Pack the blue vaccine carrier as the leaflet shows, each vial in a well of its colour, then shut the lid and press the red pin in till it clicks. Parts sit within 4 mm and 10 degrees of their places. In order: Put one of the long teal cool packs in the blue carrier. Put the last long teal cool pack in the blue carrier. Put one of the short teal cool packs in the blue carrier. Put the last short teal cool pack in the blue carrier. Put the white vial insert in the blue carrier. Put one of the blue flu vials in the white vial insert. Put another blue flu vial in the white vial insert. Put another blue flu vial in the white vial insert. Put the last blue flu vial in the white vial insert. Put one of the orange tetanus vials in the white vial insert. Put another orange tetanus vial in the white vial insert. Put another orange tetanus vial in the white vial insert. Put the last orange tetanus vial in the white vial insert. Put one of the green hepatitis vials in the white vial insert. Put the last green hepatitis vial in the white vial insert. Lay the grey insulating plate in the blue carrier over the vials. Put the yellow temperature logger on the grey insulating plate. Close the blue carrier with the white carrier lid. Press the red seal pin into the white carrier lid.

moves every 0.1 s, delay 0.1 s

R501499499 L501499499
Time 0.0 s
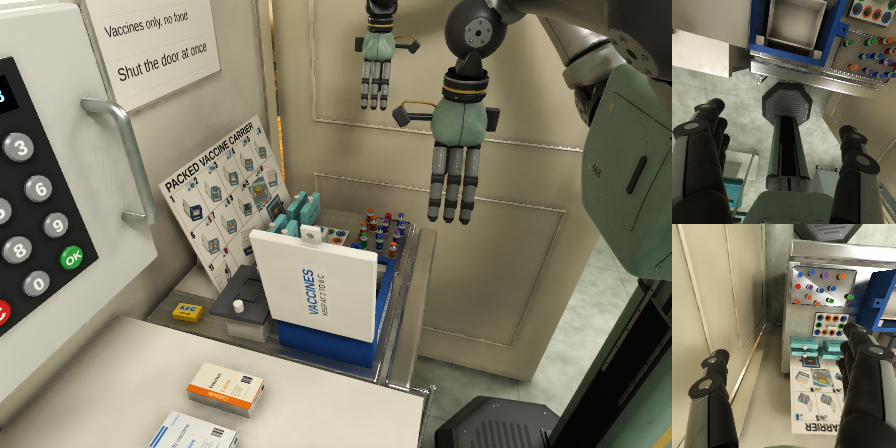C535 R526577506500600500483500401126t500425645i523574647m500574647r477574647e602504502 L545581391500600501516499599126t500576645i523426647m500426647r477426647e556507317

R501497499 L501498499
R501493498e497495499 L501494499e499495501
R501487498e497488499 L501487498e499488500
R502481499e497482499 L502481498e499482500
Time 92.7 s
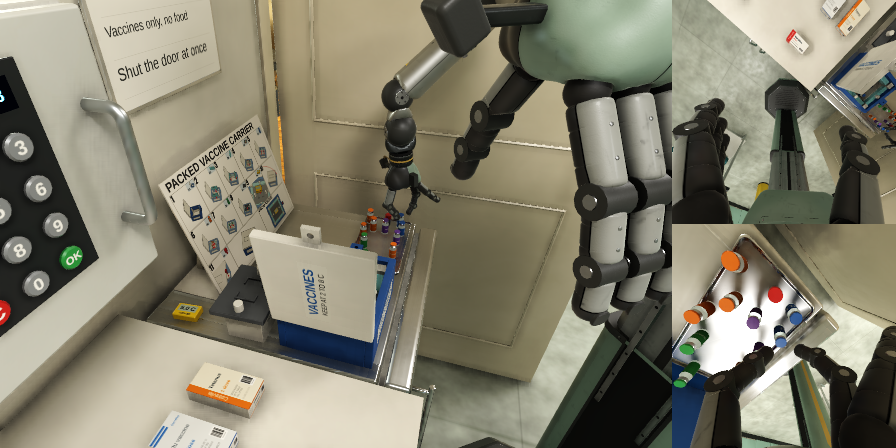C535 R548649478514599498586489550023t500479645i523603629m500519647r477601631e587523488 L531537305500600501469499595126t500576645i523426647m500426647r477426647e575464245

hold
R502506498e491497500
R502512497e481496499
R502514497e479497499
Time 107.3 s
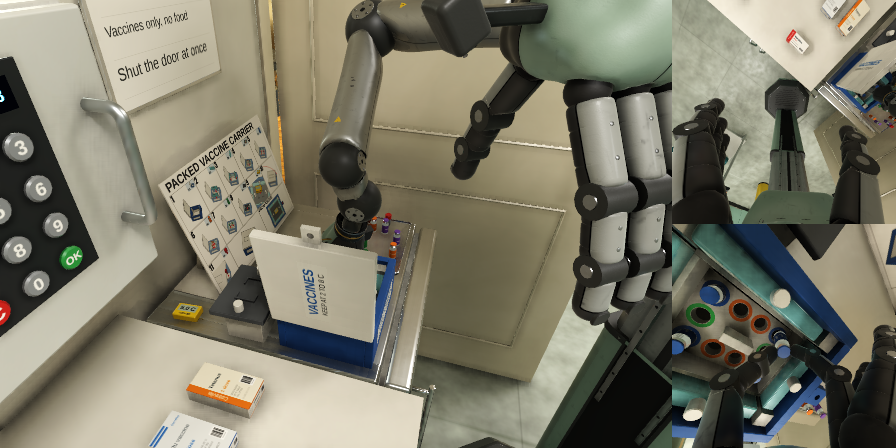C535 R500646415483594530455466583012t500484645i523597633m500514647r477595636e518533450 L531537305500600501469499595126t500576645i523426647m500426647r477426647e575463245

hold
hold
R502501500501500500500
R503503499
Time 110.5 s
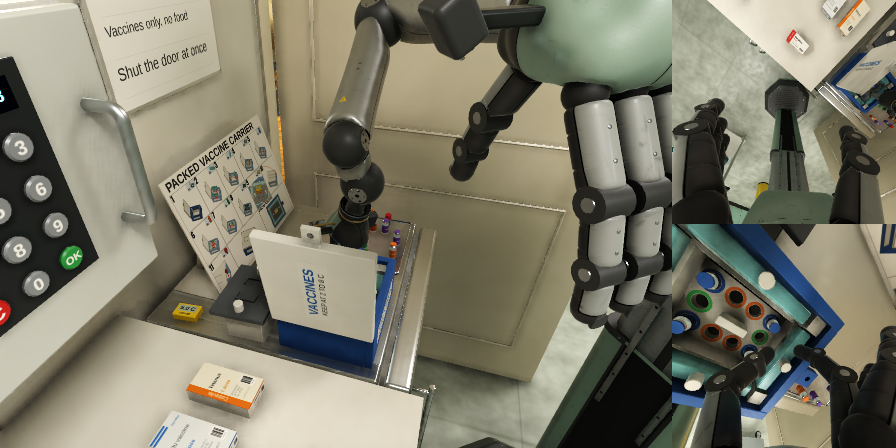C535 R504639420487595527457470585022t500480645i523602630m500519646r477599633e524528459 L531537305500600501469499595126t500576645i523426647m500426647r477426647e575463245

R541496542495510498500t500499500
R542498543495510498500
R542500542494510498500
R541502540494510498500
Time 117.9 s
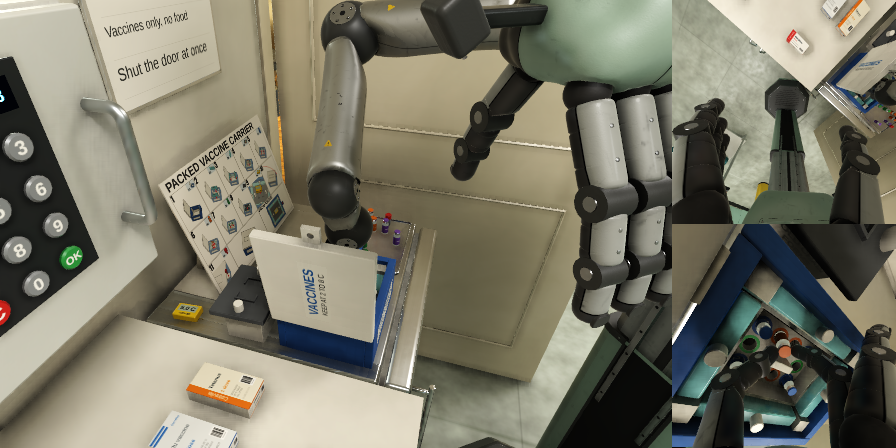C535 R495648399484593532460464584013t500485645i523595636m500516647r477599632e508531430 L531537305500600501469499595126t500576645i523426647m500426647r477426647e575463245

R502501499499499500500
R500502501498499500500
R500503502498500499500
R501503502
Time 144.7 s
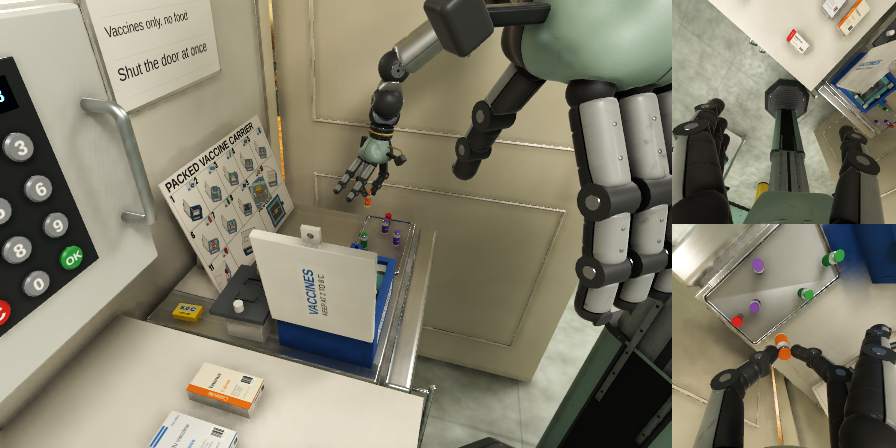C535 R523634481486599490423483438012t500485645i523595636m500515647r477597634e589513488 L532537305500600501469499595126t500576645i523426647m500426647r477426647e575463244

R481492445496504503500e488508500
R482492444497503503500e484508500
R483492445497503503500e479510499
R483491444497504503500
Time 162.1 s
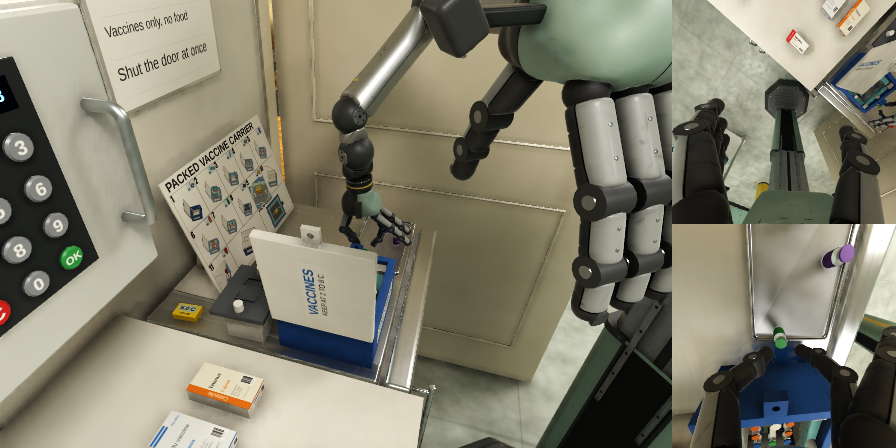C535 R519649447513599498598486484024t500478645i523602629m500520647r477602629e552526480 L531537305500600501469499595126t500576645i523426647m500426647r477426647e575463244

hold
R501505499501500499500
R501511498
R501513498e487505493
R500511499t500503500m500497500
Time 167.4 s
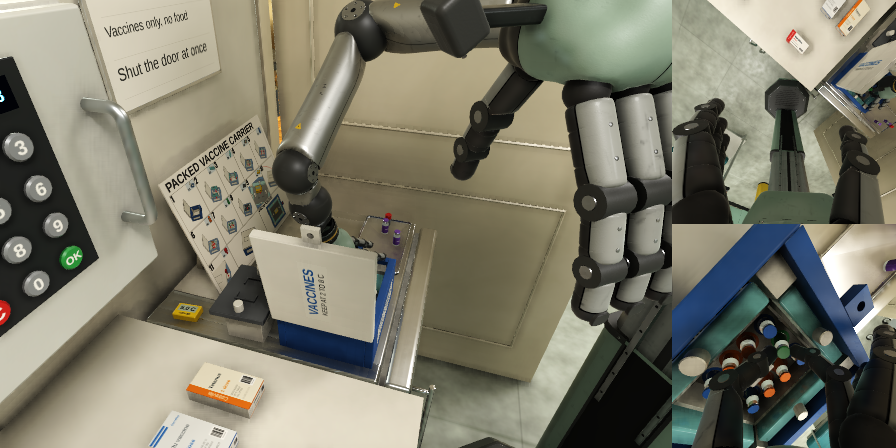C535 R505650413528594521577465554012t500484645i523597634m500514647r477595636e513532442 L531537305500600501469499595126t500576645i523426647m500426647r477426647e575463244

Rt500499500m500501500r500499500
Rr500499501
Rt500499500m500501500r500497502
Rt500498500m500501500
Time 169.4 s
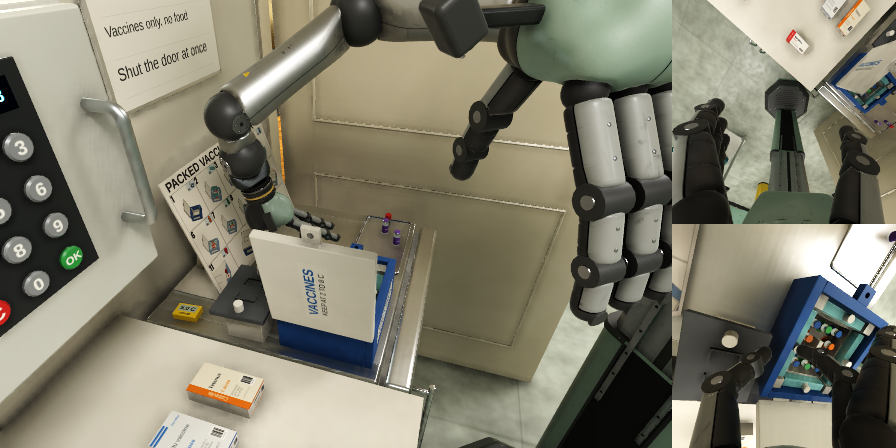C535 R473631413527596506595472517028t500476645i523601631m500522647r477603629e511525439 L531537305500600501469499595126t500576645i523426647m500426647r477426647e575463244

R466502500500514503500
R485513499500507502500
R497513500
hold
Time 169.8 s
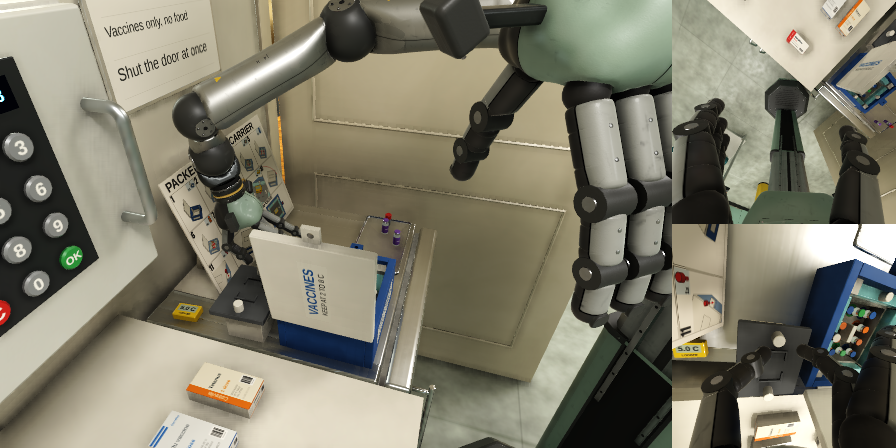C535 R460633413525597500597475500028t500476645i523601631m500522647r477603629e507529428 L531537305500600501469499595126t500576645i523426647m500426647r477426647e575463244

hold
hold
hold
hold
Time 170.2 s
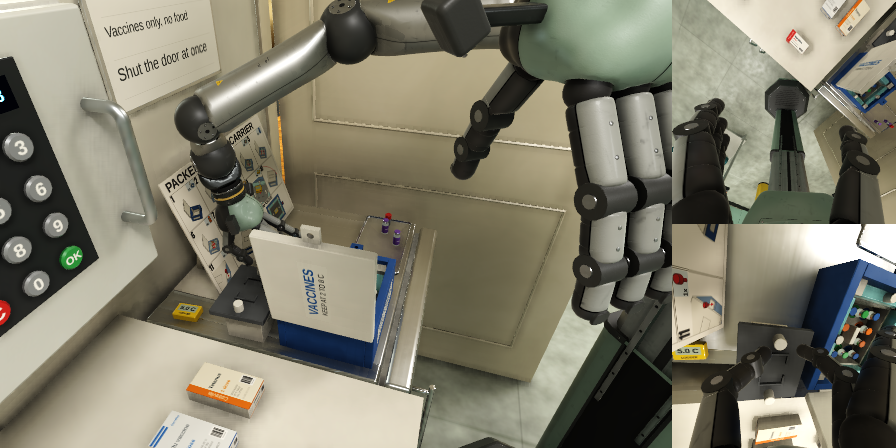C535 R460634413524597500597476500028t500476645i523601631m500522647r477603629e507530428 L531537306500600501469499595126t500576645i523426647m500426647r477426647e575463244

hold
hold
hold
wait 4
R503505500
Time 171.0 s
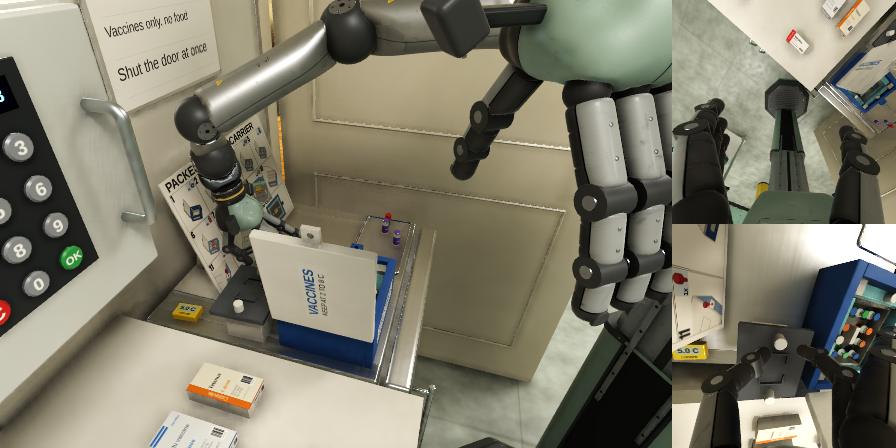C535 R460634413524597500597476500028t500476645i523601631m500522647r477603629e507530428 L531537305500600501469499595126t500576645i523426647m500426647r477426647e575463244

R503511499501501500500
R503513499
R503511499t500502500i500502498m500498500
R503507499t500505500m500494500
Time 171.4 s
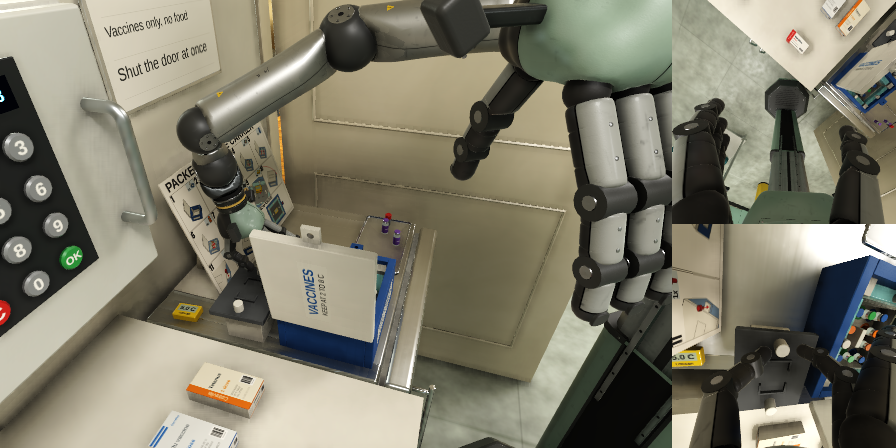C535 R460639413524597501597476499028t500476645i523601631m500522647r477603629e507532426 L531537305500600501469499595126t500576645i523426647m500426647r477426647e575463244

R502502500t500505500
Rt500505500m500494500
Rt500505500m500494500
Rt500504500m500499499
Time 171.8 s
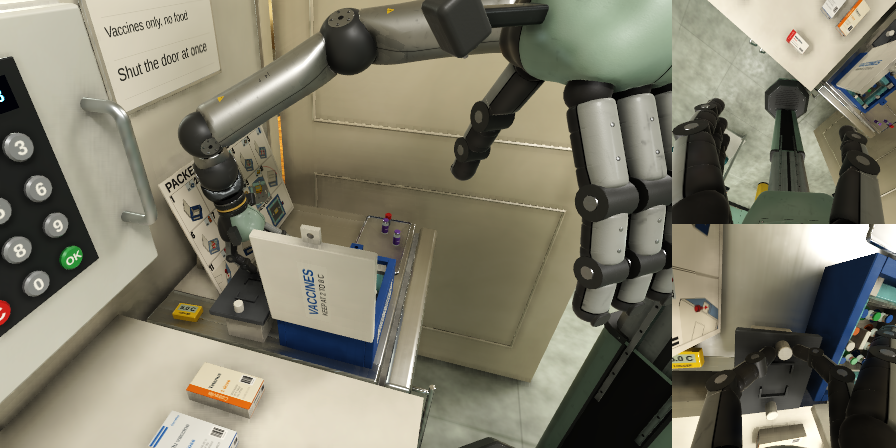C535 R460640413524597501597476499017t500482645i523600631m500517647r477603629e507534426 L531537305500600501469499595126t500576645i523426647m500426647r477426647e575463244

Rt500503499i500502498m500493497
Rt500509496i500499500m500481492r500497503
Rt500516493i500496503m500471486r500494505
Rt500517492i500494504m500470485r500493506
Rt500518492i500495503r500494505
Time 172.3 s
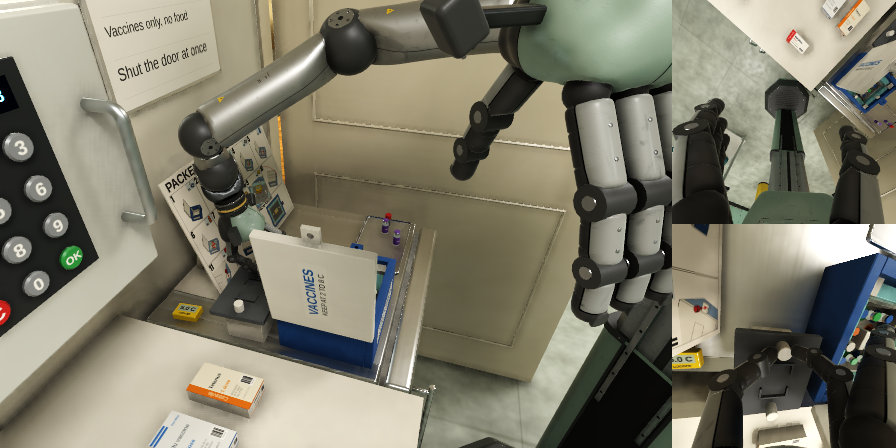C535 R460640413524597501597476499012t500484644i523596635m500515646r477600631e507534426 L531537305500600501469499595126t500576645i523426647m500426647r477426647e575463244

R502497499i500497502m500471485r500494505
R502488499r500493505
R502477500i500501499e498484504
R503463502e501475511
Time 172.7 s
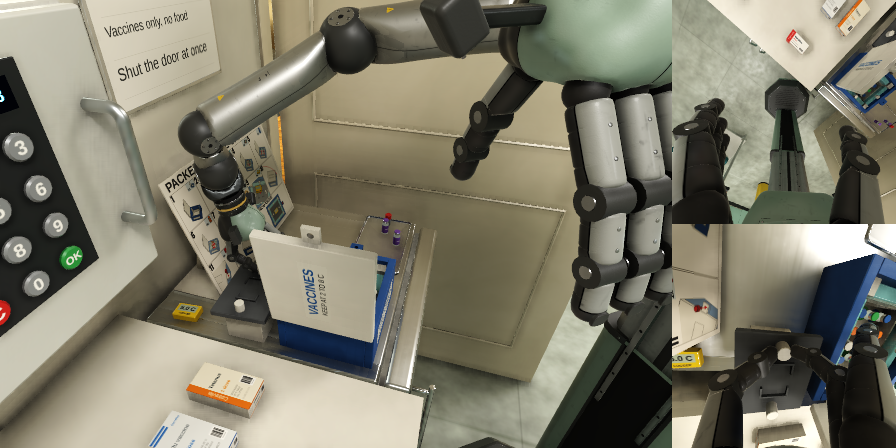C535 R460638413524597501597476499012t500485644i523587641m500514646r477592638e507532427 L531537305500600501469499595126t500576645i523426647m500426647r477426647e575463244

R507455506r500497502e502468516
R517463521501501499500e508472525
R529479533502501497500e514485532
R543496529502501497500e520495539
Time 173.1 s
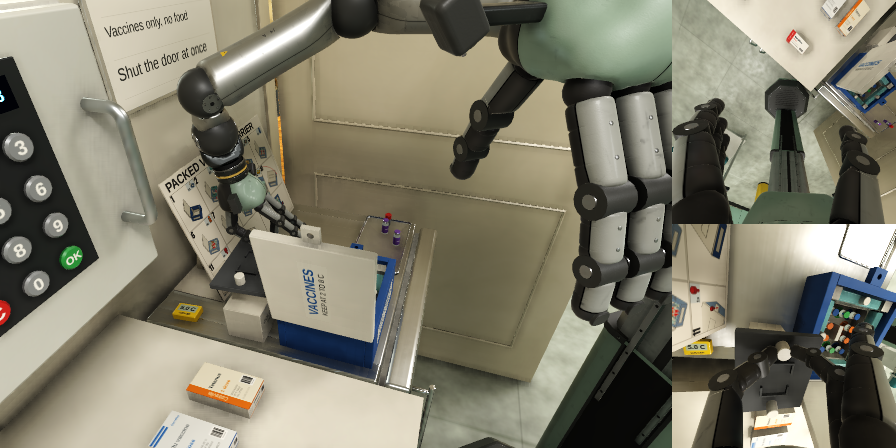C535 R464623418524597501597476498012t500485644i523584643m500514646r477588640e509520436 L531536305500600501469499595126t500576645i523426647m500426647r477426647e575462244

R553504516502502497500
R558506498
R560506484501501497500
R557506477501501497500
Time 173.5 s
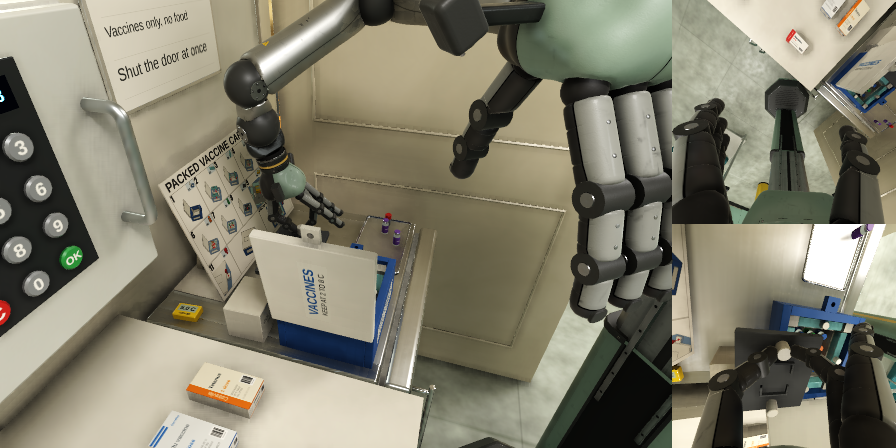C535 R485624425528596503596472496012t500485644i523584643m500514646r477588641e520519454 L531537306500600501469499595126t500576645i523426647m500426647r477426647e575463244

R551508478501501498500
R534514485
R517518494500500499500
R506512498
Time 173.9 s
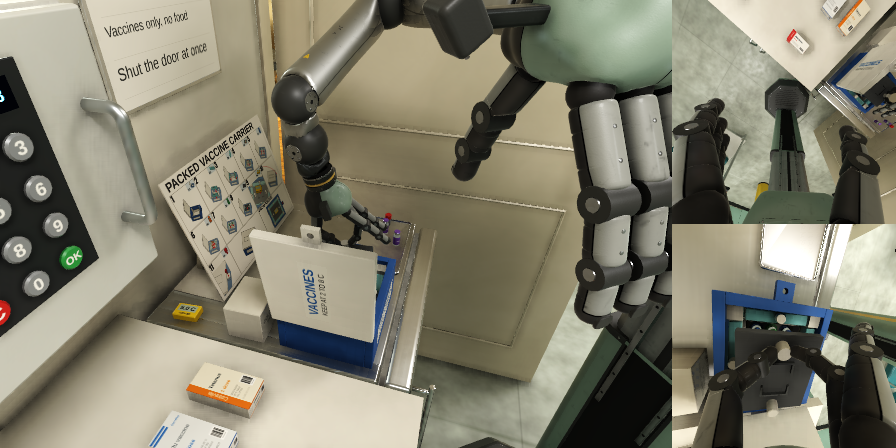C535 R506628416530595505595470494011t500485644i523584643m500514646r477588641e524522460 L532537305500600501469499595126t500576645i523426647m500426647r477426647e575463244

hold
R500499499
hold
hold
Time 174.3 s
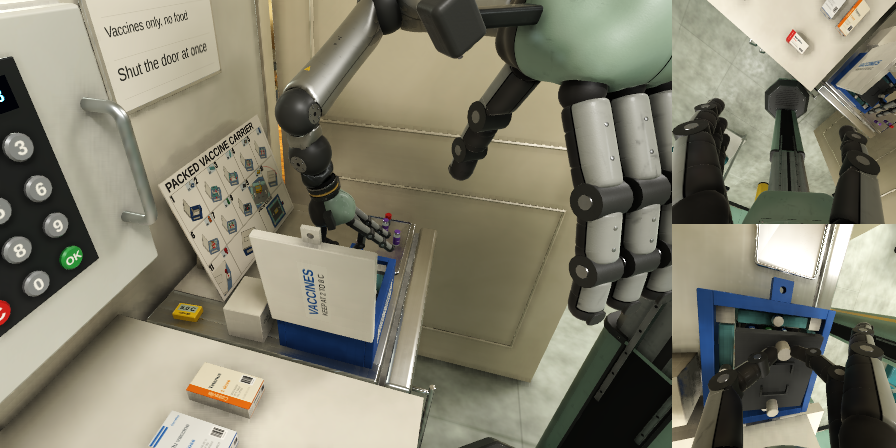C535 R507632416531595505595469494011t500485644i523584643m500514646r477588641e524523459 L531537306500600501469499595126t500576645i523426647m500426647r477426647e575463244

hold
R501499500
hold
hold
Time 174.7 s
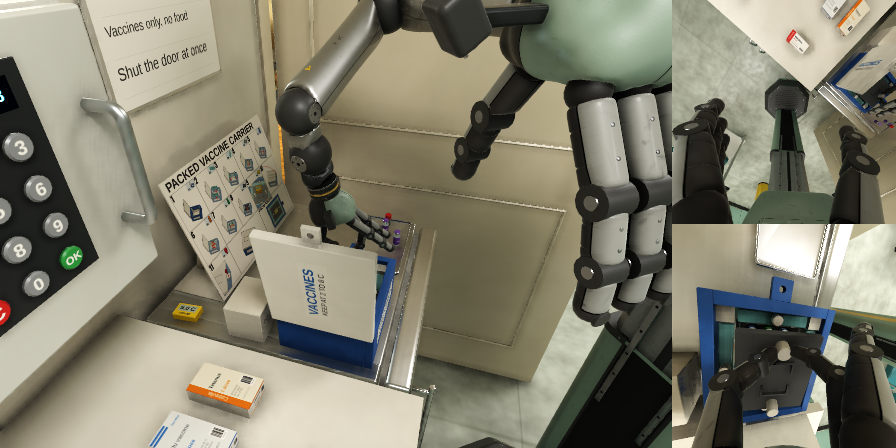C535 R507632416531595505595469494011t500485644i523584643m500514646r477588641e524523459 L531537305500600501469499595126t500576645i523426647m500426647r477426647e575463244

hold
hold
R502498499498502503500
R502499499497503505500
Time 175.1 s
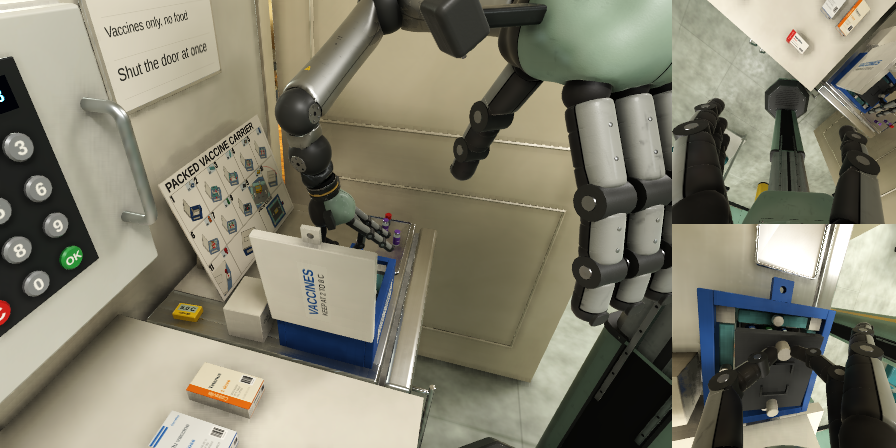C535 R507632416531595504595470494011t500485644i523584643m500514646r477588641e524523459 L531537305500600501469499595126t500576645i523426647m500426647r477426647e575463244

R501502499
R501506499500501499500
R500508499
R501508499
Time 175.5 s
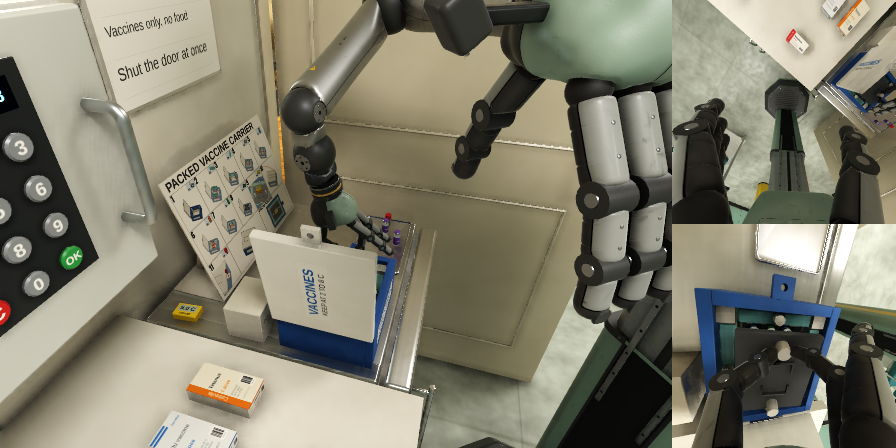C535 R507634416528596502596472492011t500485644i523584643m500514646r477588641e526524461 L532537306500600501469499595126t500576645i523426647m500426647r477426647e575463244

R501505499
R501503499e496499496
R500502498
R499501498
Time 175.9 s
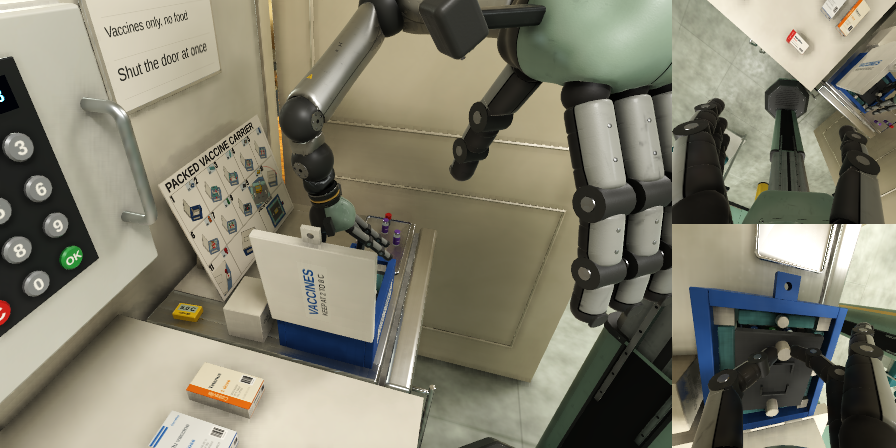C535 R506637416529596502596472492011t500485644i523584643m500514646r477588641e525525460 L531537305500600501469499595126t500576645i523426647m500426647r477426647e575463244

R500503498499500502500
R502506499498500504500
R503507500498500504500
R503508501498500504500
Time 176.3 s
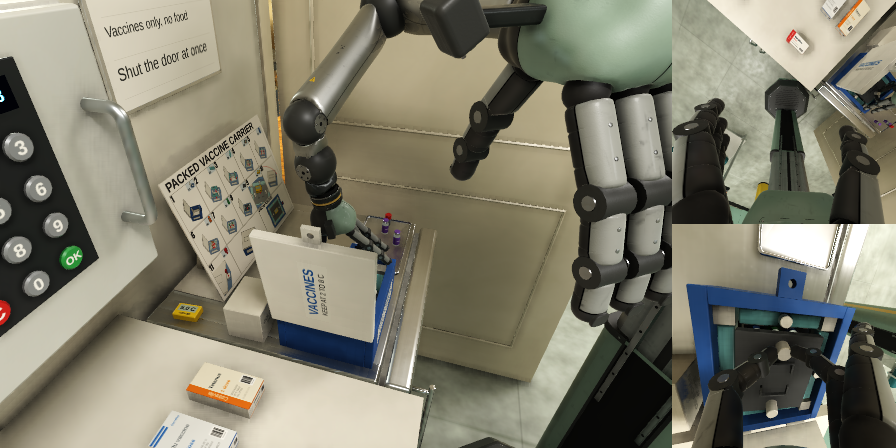C535 R506639416525597500596475492011t500485644i523584643m500514646r477588641e525525460 L531537305500600501469499595126t500576645i523426647m500426647r477426647e575463245

R503510501497500503500
R503510501497500502500
R502505501
hold
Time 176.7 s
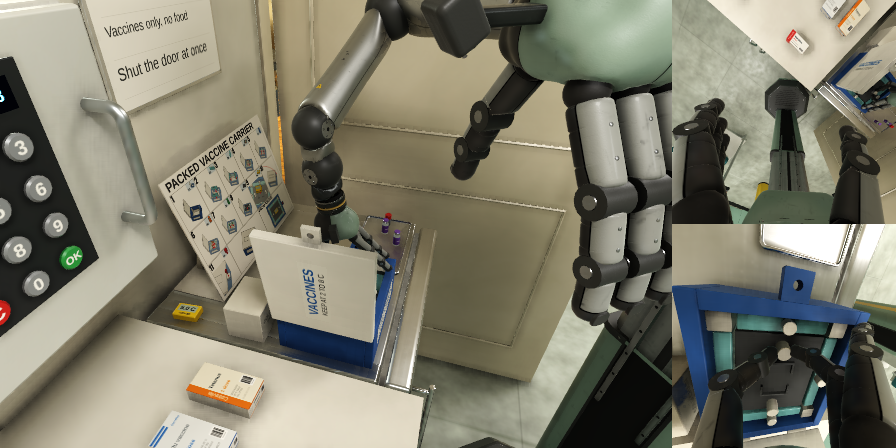C535 R507643416522598497597478493011t500485644i523584643m500514646r477588641e528527462 L531537305500600501469499595126t500576645i523426647m500426647r477426647e575463245

hold
R501500499t500514494i500504498m500478490r500499500
Rt500505498i500501499m500492497r500499500
R502500499t500499500i500499500m500500501r500501500
Ri500499501m500501500
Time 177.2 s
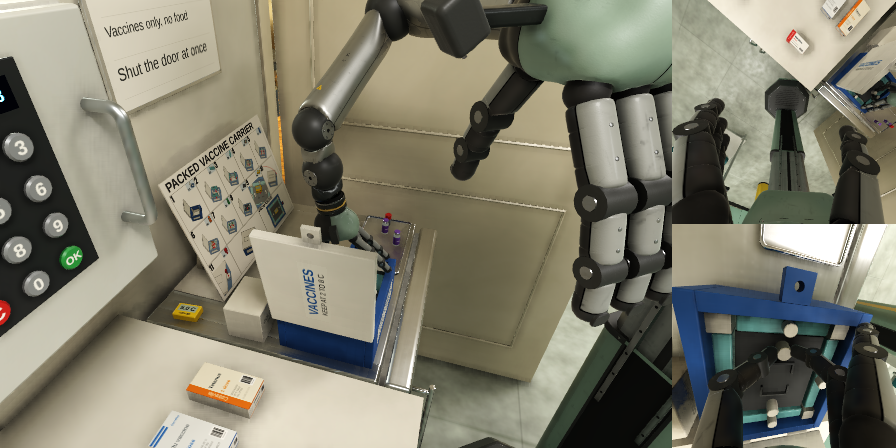C535 R507644416522598497597478493012t500484644i523585642m500514646r477586641e528527462 L531537305500600501469499595126t500576645i523426647m500426647r477426647e575463244

Rt500499500
Rm500500499
Rt500497500i500502499m500503499r500502499
Rt500495500i500503498m500505499
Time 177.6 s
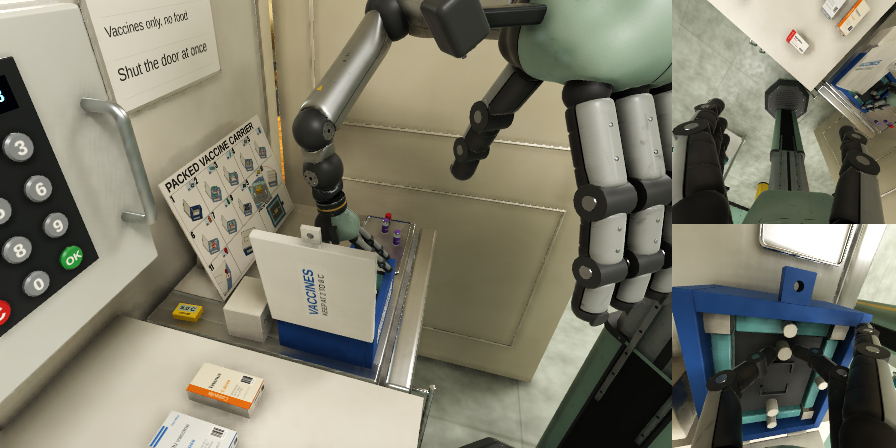C535 R507644416522598497597478493017t500482644i523584643m500517647r477588641e528527463 L531537305500600501469499595126t500576645i523426647m500426647r477426647e575463244

hold
Rt500498500i500507495m500502500r500505497
R500499499t500499500i500509494r500508494
Ri500515489r500506495
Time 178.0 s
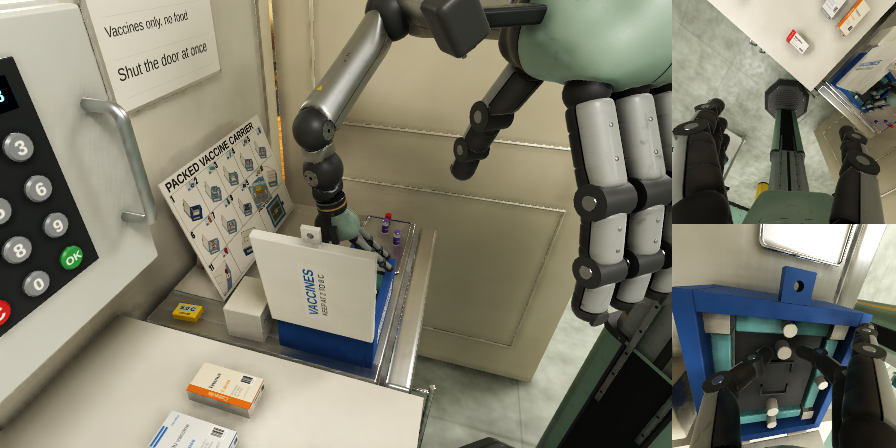C535 R507644416522598497597478493025t500478645i523587641m500521646r477591638e528527463 L531537305500600501469499595126t500576645i523426647m500426647r477426647e575463245

Ri500511491r500507494
Ri500505496r500507494
Ri500505495
hold
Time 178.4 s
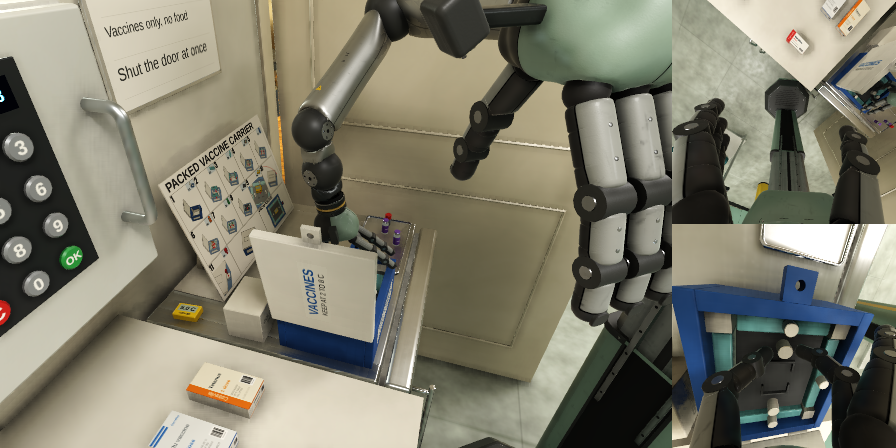C535 R506644416522598497597478493025t500478645i523599633m500521646r477600631e528527462 L531537305500600501469499595126t500576645i523426647m500426647r477426647e575463245

R501496500t500499500
R501491500
R501483499
R502476500i500501500
